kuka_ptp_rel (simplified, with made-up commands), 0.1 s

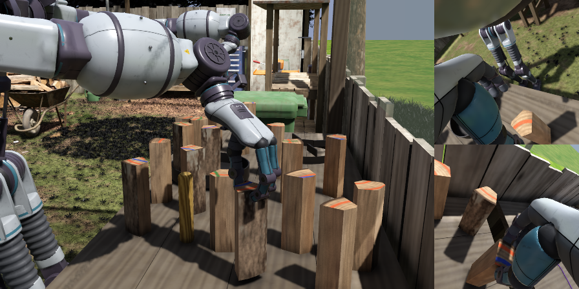R joints 87 71 -89 110 46 -84 96, 644 -487 1047, 0 0 -100, 61 -79 0, 39, tips 21 27 153, 30 88 155, 6 86 154. L joints 87 62 -76 76 114 -114 -123, 597 502 1117, 1 0 -100, 79 61 0, 91, tips 22 -2 153, 30 -113 154, 6 -114 154. Torso joints 560. Base. Camera 563 -1286 1344, 2 97 -26, 100 -2 -1

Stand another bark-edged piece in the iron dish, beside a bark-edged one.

R: PTP_REL {A1 1.19, A2 0.32, A3 1.50, A4 0.49, A5 1.38, A6 -1.72, A7 -1.58}
R: GRIP(24.9)
L: GRIP(91.2)
